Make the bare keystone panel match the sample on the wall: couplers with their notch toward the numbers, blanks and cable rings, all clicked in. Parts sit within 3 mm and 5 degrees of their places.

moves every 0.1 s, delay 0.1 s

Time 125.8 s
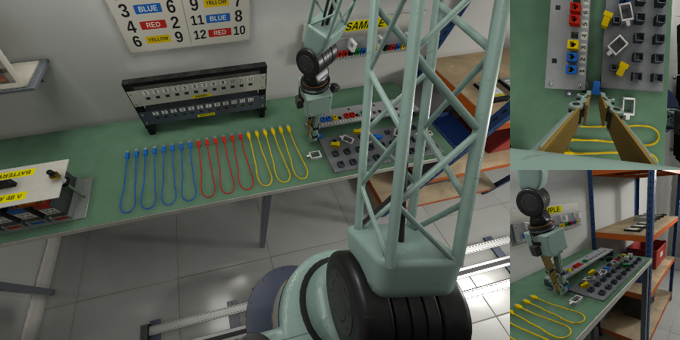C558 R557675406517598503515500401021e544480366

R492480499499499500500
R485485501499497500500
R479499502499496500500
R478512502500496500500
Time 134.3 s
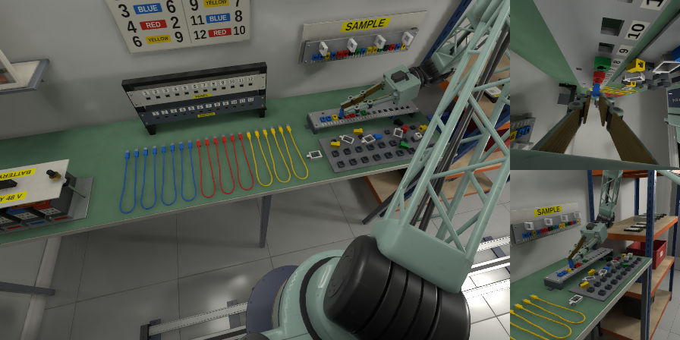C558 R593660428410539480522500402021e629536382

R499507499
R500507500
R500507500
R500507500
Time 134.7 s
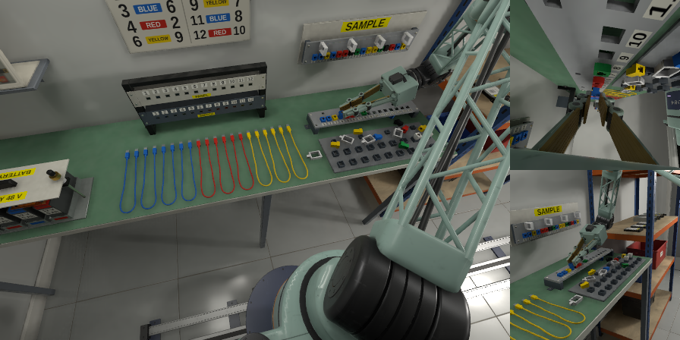C558 R593663428411540479523500403021e629537383

R500507500
R500507500
hold
hold
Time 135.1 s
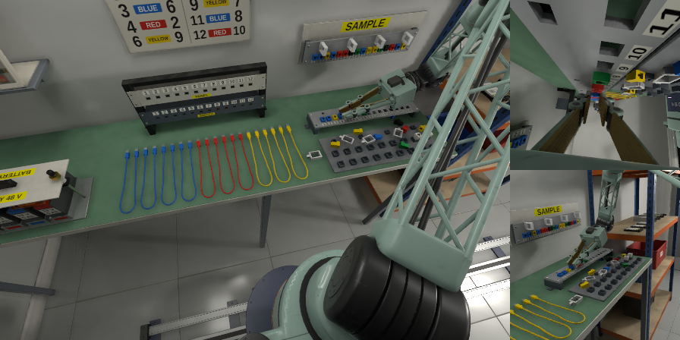C558 R593666428411540479523500403021e629540383

hold
hold
R500500500500500500510
hold
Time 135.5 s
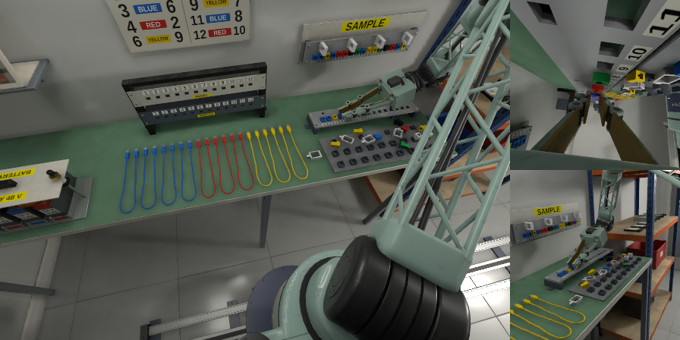C558 R593666428411540479523500403021e629540383

hold
hold
R501499500
R508494502501500499500
R516488503503498498494
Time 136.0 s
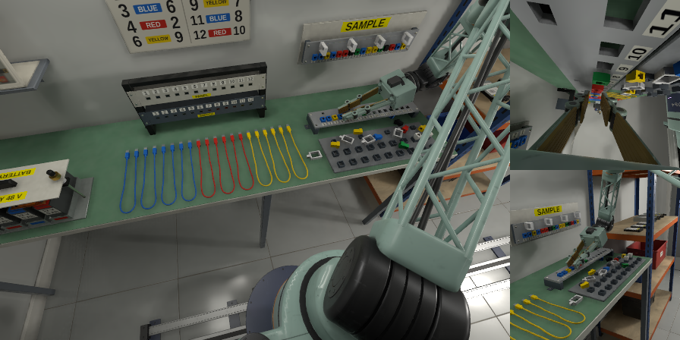C558 R593666428411540479523500403031e629540383

R522486504507495494500
R522489504510492491500
R522491503511489490500
R521494503511488490500
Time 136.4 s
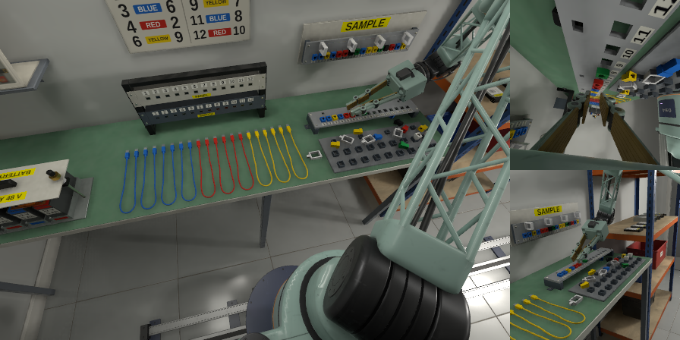C558 R601661430415548478529507405025e629534381

R520496502511487490500
R519496501510486490500
R519498502509486490500
R518499502509486490500
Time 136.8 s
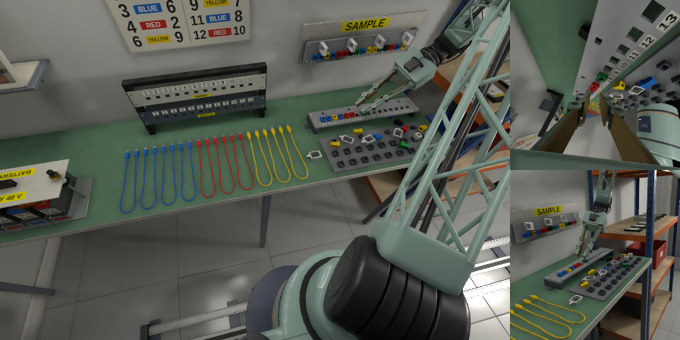C558 R610658431427563472548517414025e625526379

R518499501509485490500
R518499501508484491500
R517500501507484491500
R517500501507484491500
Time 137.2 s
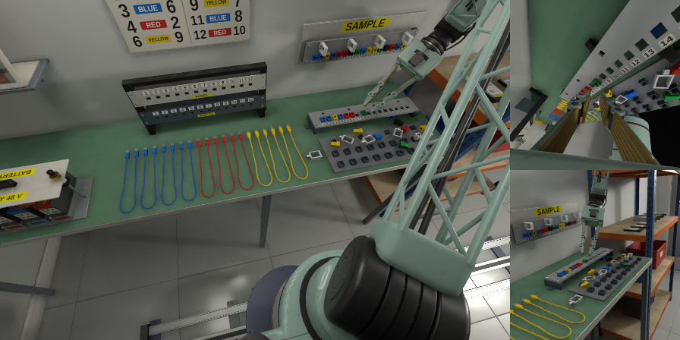C558 R618658431442575468567520428025e621521379

R517499501506483491500
R518500501506483492500
R517500501505483492500
R517499501505482492500
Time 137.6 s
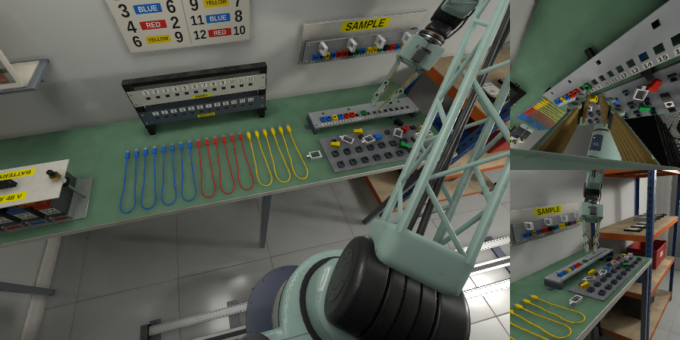C558 R626658432459584464584519448025e615517379

R517500502504482492500
R518500501503482493500
R518500501503482493500
R518500501503481493500
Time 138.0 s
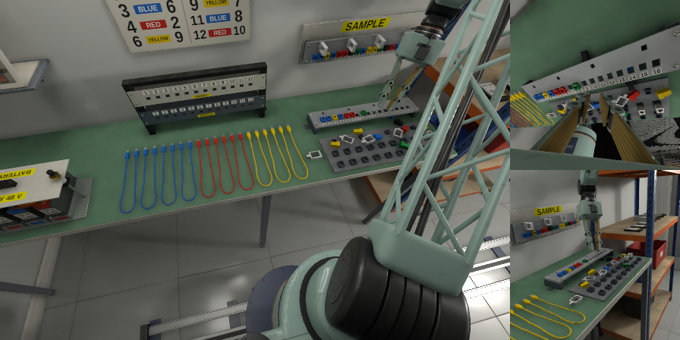C558 R633657432477589461595513473025e610513379

R519500501502481494500
R520500501501482494500
R522503500500482494500
R522504498500481494500
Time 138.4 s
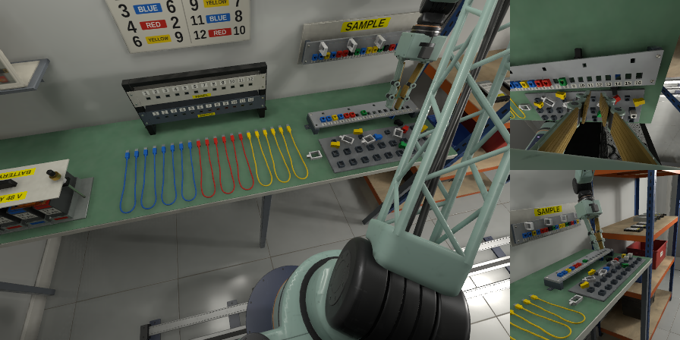C558 R642657433494592461600506499025e606511379

R522510497499481495500
R521514494497482496500
R516519492497486497500
R509519491497490498500
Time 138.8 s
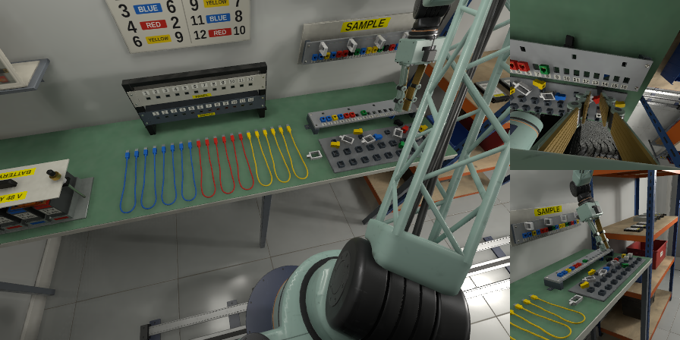C558 R651661432510591460597501526025e605512381

R504512494
hold
hold
hold
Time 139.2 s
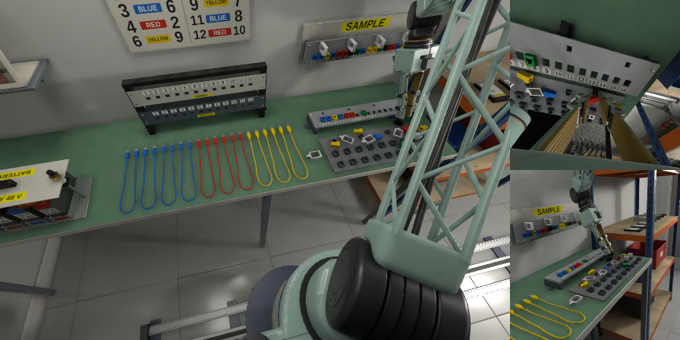C558 R654666429515590458594501534025e605514382

R500505498
R500509496500499500500
R501513495
R502514494
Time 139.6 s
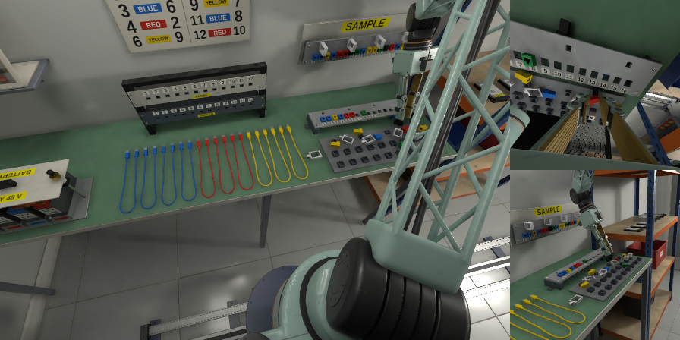C558 R654668429515590458594500535025e605515382

R502512494
R502509496
R501504497
R501503498
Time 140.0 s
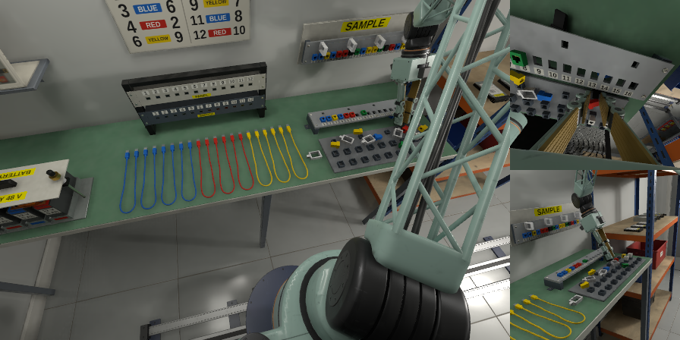C558 R654673427515590458594500535025e606517383

hold
hold
R500500500501500500475
hold
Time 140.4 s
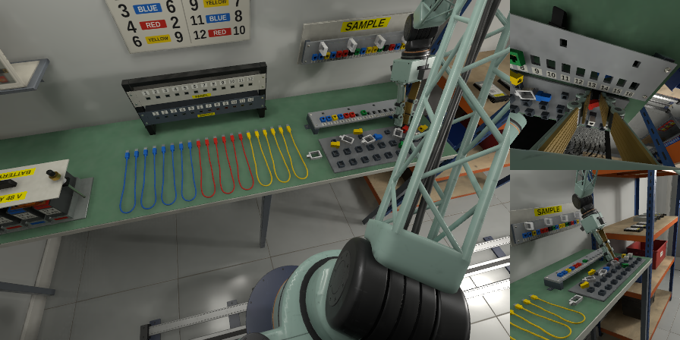C558 R655674426515590458594500535025e607517383

R500500500500500500500
hold
hold
hold
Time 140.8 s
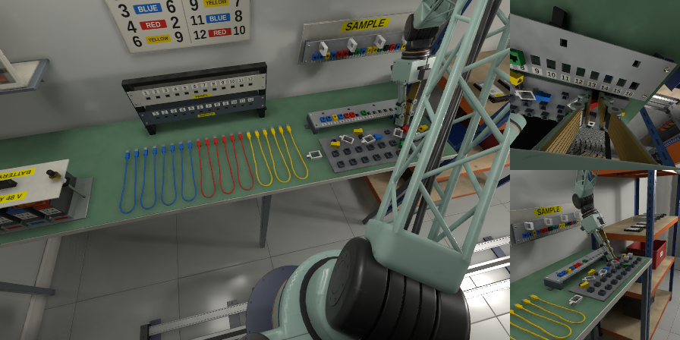C558 R655674426515590459594500535015e607516383

R500498500
R500489500500498500500
R500480501501495501500
R499475502502490503500
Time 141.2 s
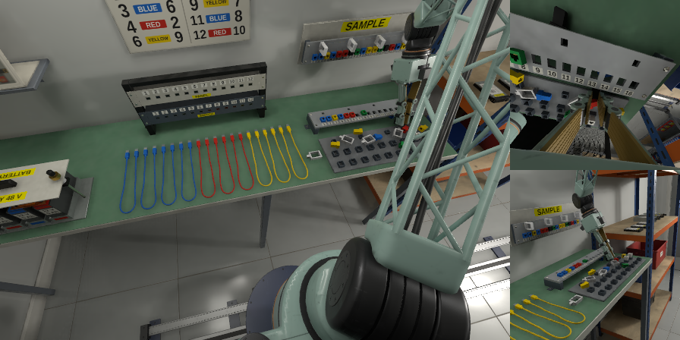C558 R655672426516590459593500536015e606515382

R499475503502486504500
R499477504502483505500
R499480506502483505500
R498483507502483505500
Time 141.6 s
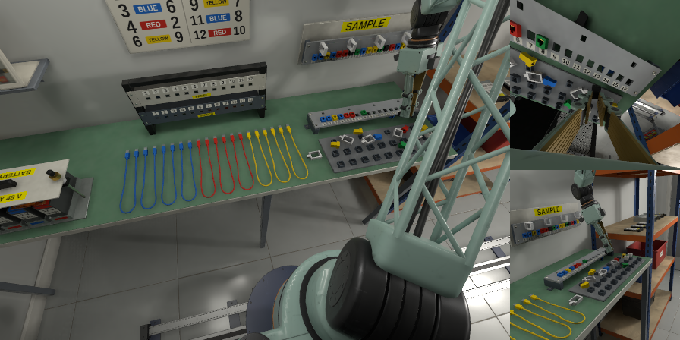C558 R654662427518592465584503554015e603505376

R498484509502483505500
R497486511503483505500
R497488512503483505500
R497489512503483505500
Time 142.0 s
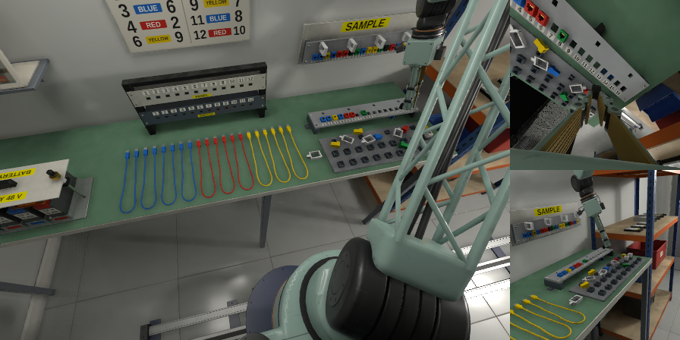C558 R653655431520594473567507574015e601498372

R497491513503483505500
R496493514503483505500
R496494515503483505500
R496495515504483505500
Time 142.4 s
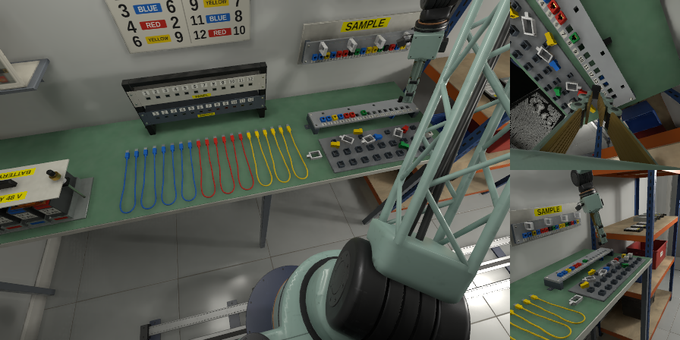C558 R652651437519597482545508589015e599494369

R496497516504483505500
R496500516503483506500
R496503516503483506500
R497508514504483505500
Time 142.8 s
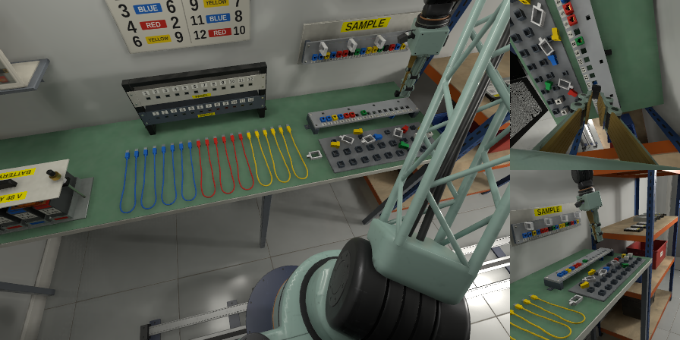C558 R650649444515598490520507598015e600493368

R497513513504483505500
R498519510504483505500
R498522506503483505500
R499522503503486504500
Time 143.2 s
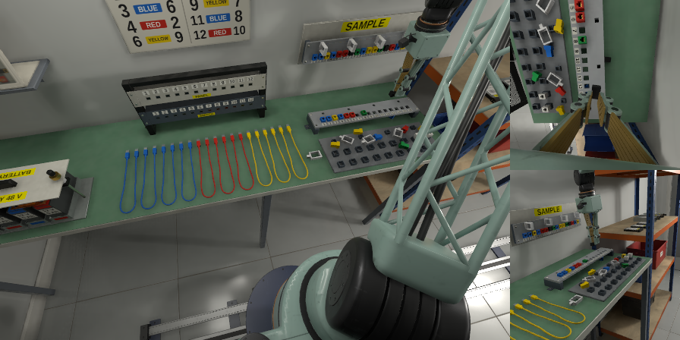C558 R649655449509599496494504600015e602496369

R499521502503490503500
R500514500502494502500
hold
hold
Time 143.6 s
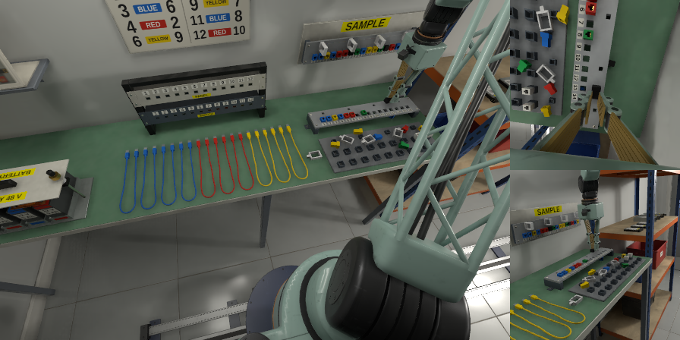C558 R648663450505600501477500597015e605499371

hold
R500504501
R501507501499501501500
R501508501
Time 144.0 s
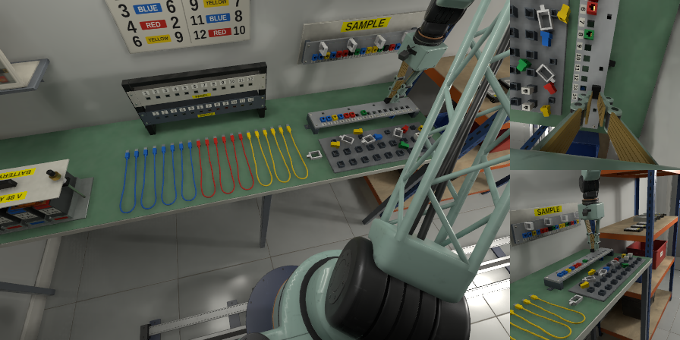C558 R648663450505600501477500597015e606499371

R501505500
hold
hold
hold
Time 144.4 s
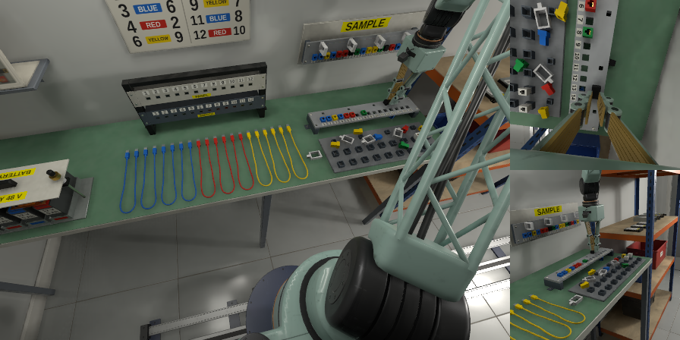C558 R649666450504600500478500598015e607501372

hold
R500500500500500500510
hold
hold
hold
